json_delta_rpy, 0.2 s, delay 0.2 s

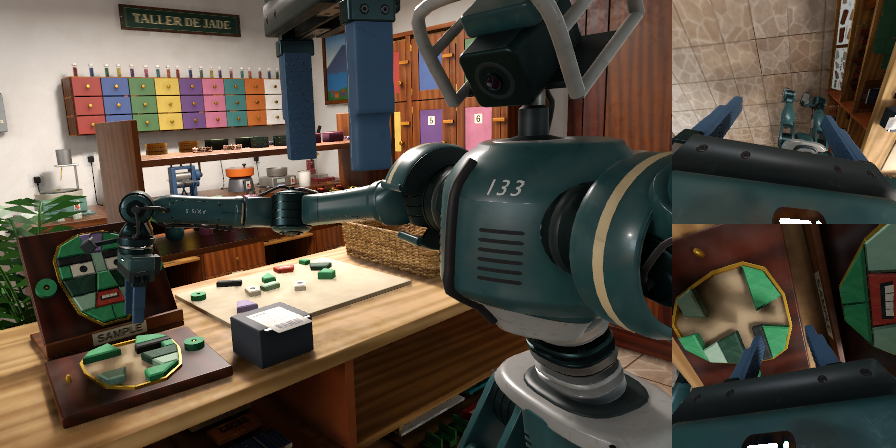R 554 -517 86, 14 2 -99, 20 -98 1, 57. L 409 252 423, 0 0 -100, 0 -100 0, 110. Base. Camera 528 572 438, -35 -92 -19, -93 36 -5

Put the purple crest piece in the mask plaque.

{"right": {"position": {"x": -41.9, "y": -21.4, "z": 2.9}, "rotation": {"roll": -0.3, "pitch": 1.1, "yaw": -1.0}}}
